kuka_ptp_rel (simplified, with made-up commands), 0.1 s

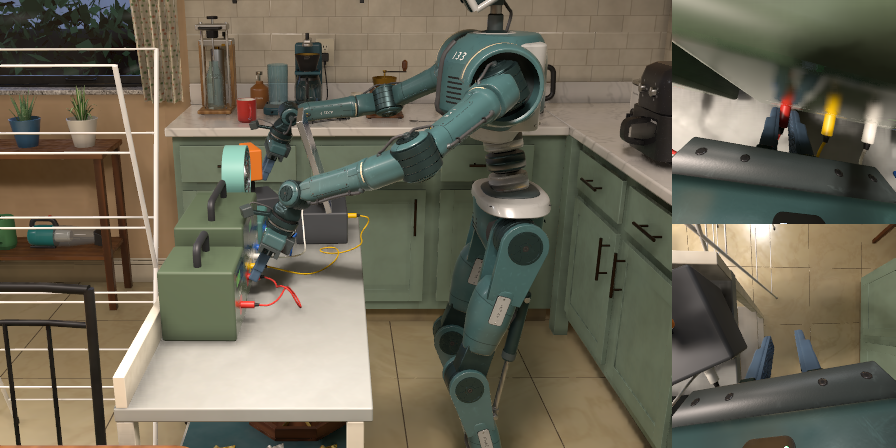R joints 55 40 -54 60 -130 64 3, 639 -392 909, 41 -10 -91, 17 -97 18, 30. L joints 62 45 -88 75 -124 46 43, 597 298 856, 46 -1 -89, -1 -100 1, 14. Torso joints 487. Base. Camera 415 1871 1494, 0 -95 -31, -100 0 0

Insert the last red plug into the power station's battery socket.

R: PTP_REL {A1 -0.17, A2 1.81, A3 0.36, A4 2.35, A5 0.65, A6 1.04, A7 0.23}
L: PTP_REL {A1 0.04, A2 0.07, A3 0.01, A4 0.13, A5 0.00, A6 0.14, A7 0.02}
L: GRIP(30.5)
